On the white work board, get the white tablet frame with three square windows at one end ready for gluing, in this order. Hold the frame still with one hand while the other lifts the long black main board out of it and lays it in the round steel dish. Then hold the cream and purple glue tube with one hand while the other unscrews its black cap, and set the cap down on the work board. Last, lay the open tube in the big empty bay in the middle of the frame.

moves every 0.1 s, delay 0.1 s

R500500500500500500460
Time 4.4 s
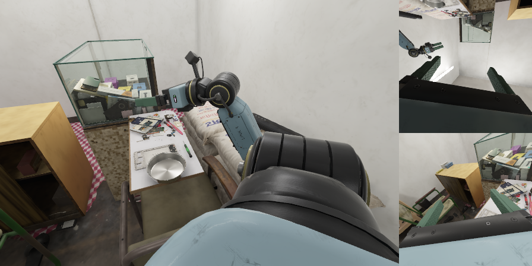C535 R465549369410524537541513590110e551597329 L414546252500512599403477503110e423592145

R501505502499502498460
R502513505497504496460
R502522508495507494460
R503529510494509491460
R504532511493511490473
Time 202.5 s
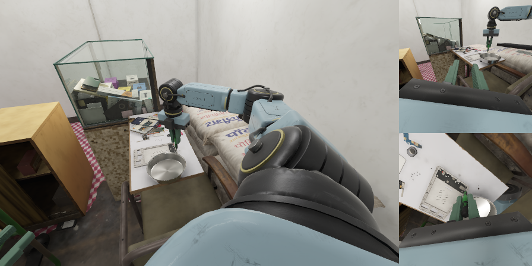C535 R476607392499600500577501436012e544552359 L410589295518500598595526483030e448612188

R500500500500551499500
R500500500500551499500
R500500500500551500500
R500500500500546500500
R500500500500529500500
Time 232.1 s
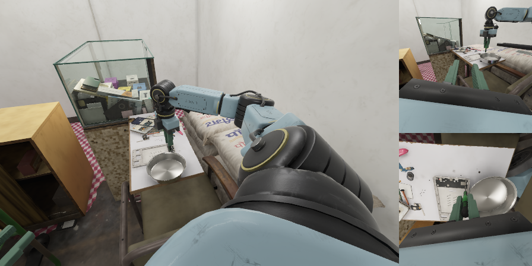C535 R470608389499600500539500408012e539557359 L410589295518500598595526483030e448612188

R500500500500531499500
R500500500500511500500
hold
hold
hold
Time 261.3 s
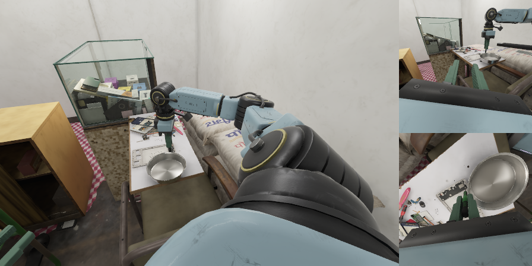C535 R470609389500600501502501400012e539557359 L410589295518500598595526483030e448612188

R500501500
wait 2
R500500500
R500498500
hold
R500500500
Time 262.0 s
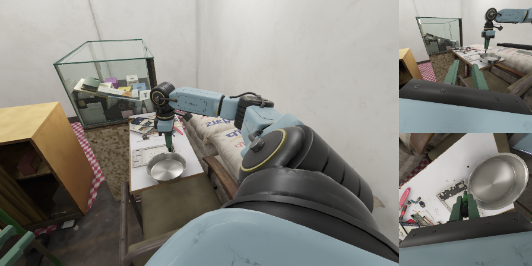C535 R470609389500600501502501400012e539557359 L410589295518500598595526483030e448612188

hold
R500501500
R500501500
hold
hold
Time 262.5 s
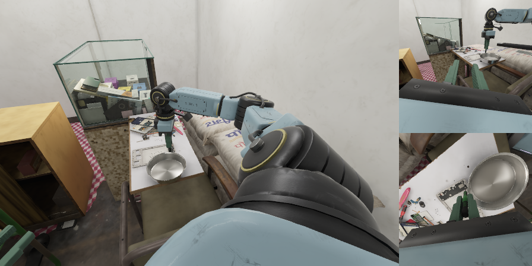C535 R470609389500600501502501400012e539557359 L410589295518500598595526483030e448612188

hold
R500501500
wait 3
R500502500
hold
hold
R500500500
R501498500
hold
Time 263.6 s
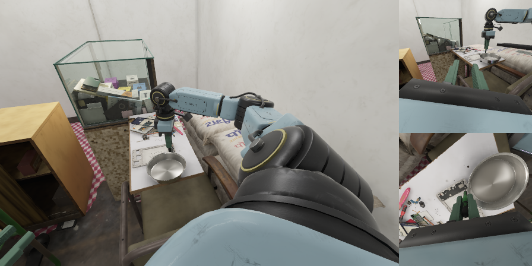C535 R470609389500600501502501400012e539557359 L410589295518500598595526483030e448612188

R500500500
hold
R500502500
hold
hold
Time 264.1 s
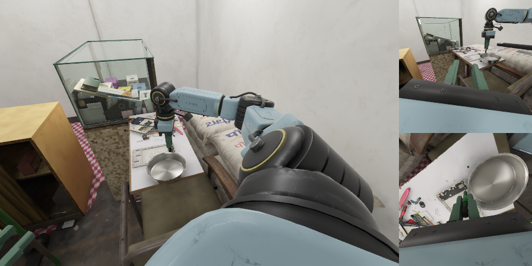C535 R470609389500600501502501400012e539557359 L410589295518500598595526483030e448612188

R500499501
R500498501
R500498500
R500500500
R500502500
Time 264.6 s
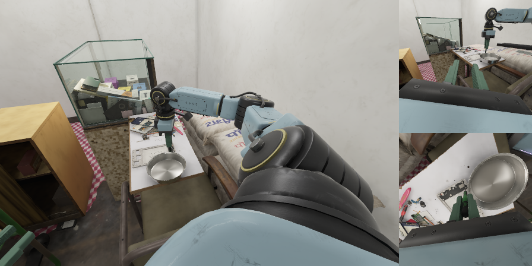C535 R470609389500600501502501400012e539557359 L410589295518500598595526483030e448612188

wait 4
R500501500
hold
hold
R500500500
R500498500
hold
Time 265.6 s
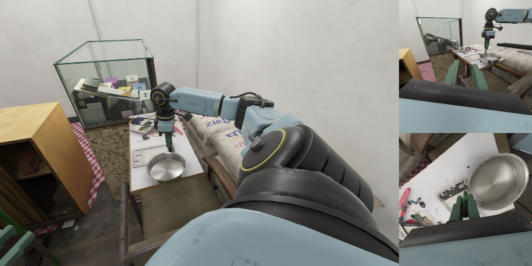C535 R470609389500600501502501400012e539557359 L410589295518500598595526483030e448612188

R500500500
hold
R500501500
hold
hold
hold
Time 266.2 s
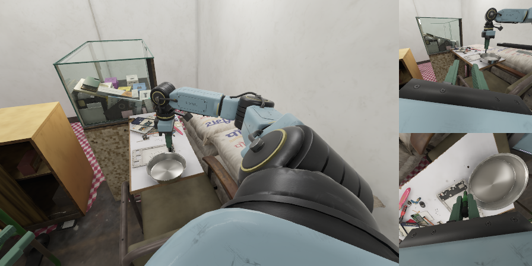C535 R470609389500600501502501400012e539557359 L410589295518500598595526483030e448612188

R500501500
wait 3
R500501500
hold
hold
R500502500500490500500
R500502500500471500500
R500501500500457500500
R500501500500453500500
R500502500500453500500
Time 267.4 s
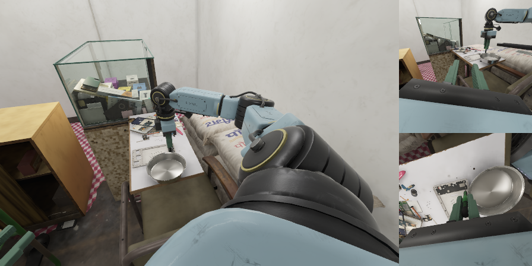C535 R470609389500600500554501416012e539557359 L410589295518500598595526483030e448612188

R500502500500452500500
R500501500500452500500
R500501500500453500500
R500502500500453500500
R500501500500453500500
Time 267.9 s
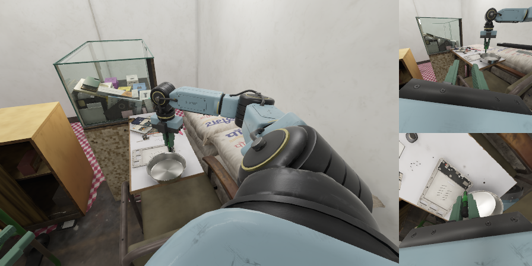C535 R470609389500600500598500480012e539555359 L410589295518500598595526483030e448612188

R500501500500453500500
R500501500500453500500
R500502500500453500500
R500501500500453500500
R500501500500453500500
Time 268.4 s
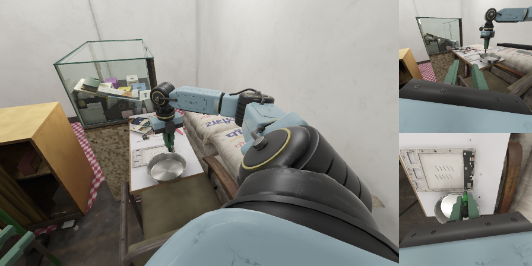C534 R470610389500600500577500564012e539555360 L410589295518500598595526483030e448612188

R500502500500453500500
R500502500500453500500
R500502500499453500500
R500502500499453500500
R500502499500453500500
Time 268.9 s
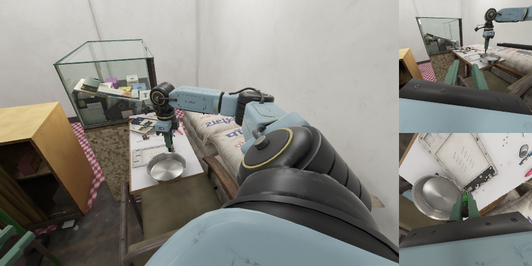C535 R470610389500600500499500600012e538554360 L410589295518500598595526483030e448612188

R500502499500453500500
R500502500500453500500
R500502500499453500500
R501502500500453500500
R501502500500453500500
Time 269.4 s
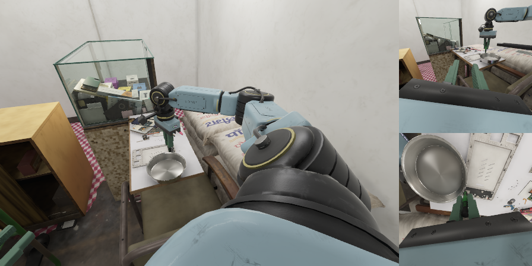C535 R470610389501600500422500562012e539553360 L410589295518500598595526483030e448612188

R500503500500453500500
R500503500500453500500
R500503500500453500500
R500503500500453500500
R500503500500453500500
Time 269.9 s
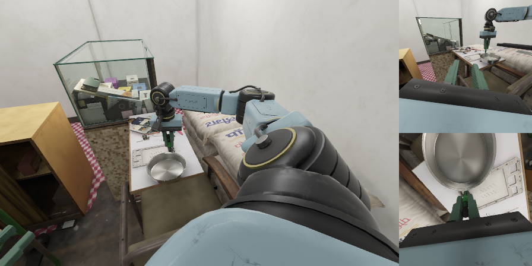C534 R470610389500600500402500478012e539552360 L410589295518500598595526483030e448612188

R500502500500453500500
R500503500500453500500
R500503500500461500500
R500503500500478500500
hold
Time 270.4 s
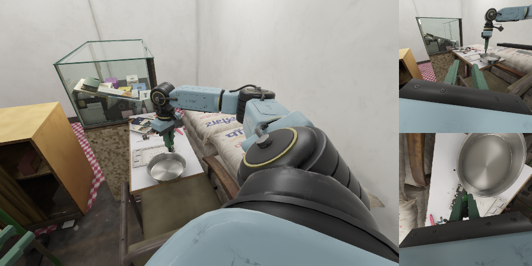C534 R470610389500600500447500415012e539552360 L410589295518500598595526483030e448612188

hold
R500496500
R500493500
R500493500
R500497500500504500500
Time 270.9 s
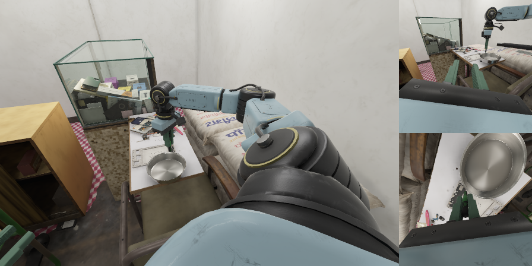C535 R470608389500600500449500414012e539551360 L410589295518500598595526483030e448612188

R500499501500523500500
R500500500500543500500
R500500500500553500500
R499500500500554500500
R500500500500554500500
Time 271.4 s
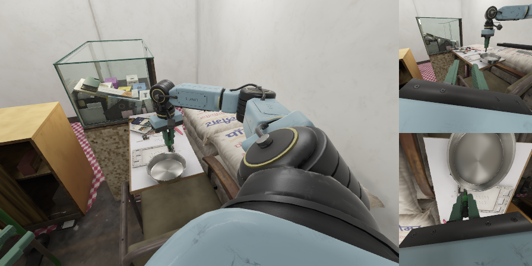C535 R470607389500600501408500462012e539552360 L410589295518500598595526483030e448612188

R500500500499554500500
R500500500499554500500
R500500500500554499500
R500500500500554499500
R500500500500553500500
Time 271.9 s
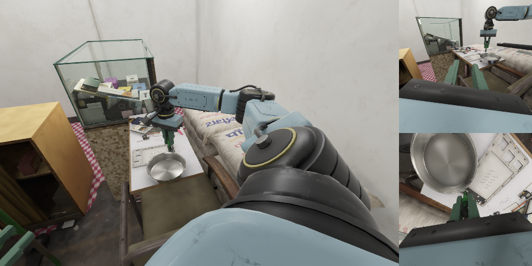C535 R470607389501600500419501559012e538553360 L410589295518500598595526483030e448612188

R500500500500554500500
R500500500500555500500
R500501500500554500500
R500500500500553500500
R500499500500554500500
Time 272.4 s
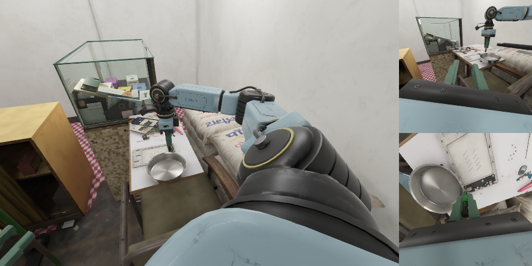C535 R470608389500600500508500600012e539554360 L410589295518500598595526483030e448612188

R500500500500555500500
R500501500499554499500
R500500500499554499500
R500499500500554500500
R500500499500554500500
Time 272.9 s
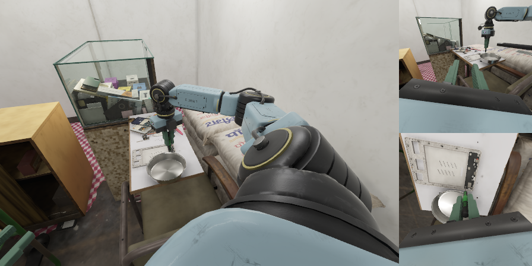C535 R470607389500600499589500545012e539554360 L410589295518500598595526483030e448612188

R500500500500554500500
R500500500500554499500
R500500500500554499500
R500500500500554500500
R500500500500554500500
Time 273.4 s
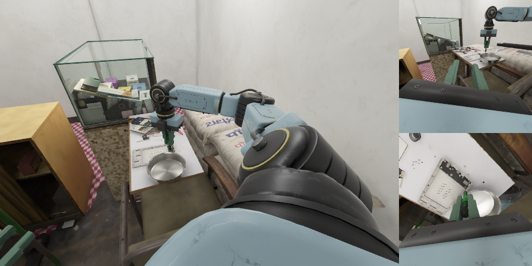C535 R470607389500600500585500447012e539556359 L410589295518500598595526483030e448612188

R500500500499554500500
R500501500499554500500
R500500500500551500500
R500499500500531500500
R500500500500511500500
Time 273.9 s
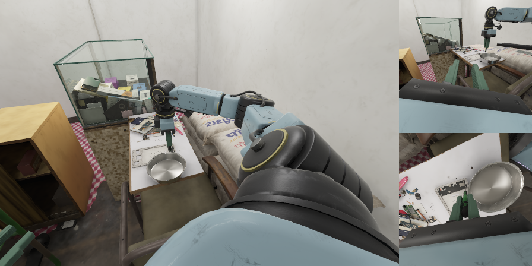C535 R470607389500600501505501400012e539557359 L410589295518500598595526483030e448612188

hold
hold
hold
R500502500
R500505500
hold
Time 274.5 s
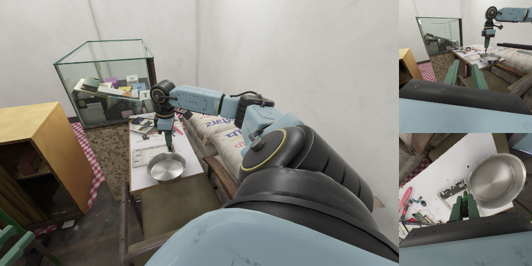C535 R470608389500600500502500400012e539557359 L410589295518500598595526483030e448612188

hold
hold
R500500500
R500501500
hold
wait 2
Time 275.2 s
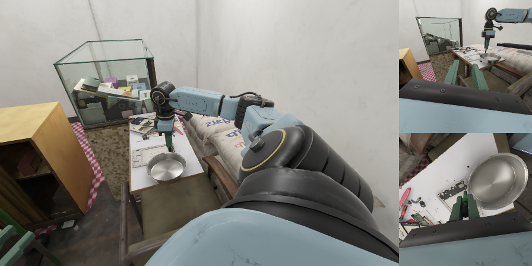C535 R470609389500600501502501400012e539557359 L410589295518500598595526483030e448612188

hold
R500501500
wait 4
R500501500
hold
hold
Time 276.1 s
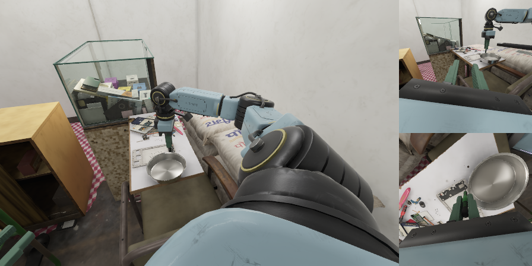C535 R470610389500600501502501400012e539557359 L410589295518500598595526483030e448612188

hold
R500501500
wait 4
R500502500500490500500
R500502500500471500500
R500501500500457500500
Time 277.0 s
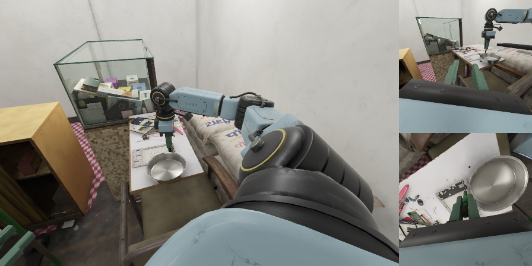C535 R470610389500600500530501405012e539557359 L410589295518500598595526483030e448612188

R500501500500453500500
R500502500500453500500
R500501500500453500500
R500501500500452500500
R500501500500452500500
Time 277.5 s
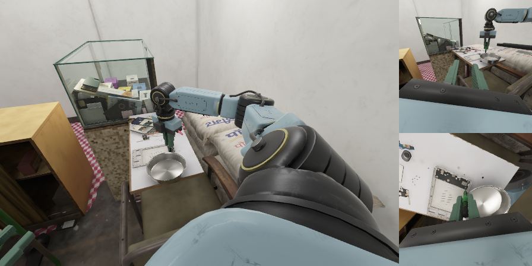C535 R470610389500600500589500455012e539556359 L410589295518500598595526483030e448612188

R500502500500453500500
R500501500500454501500
R500501500500453501500
R500501500500453500500
R500501500500453500500
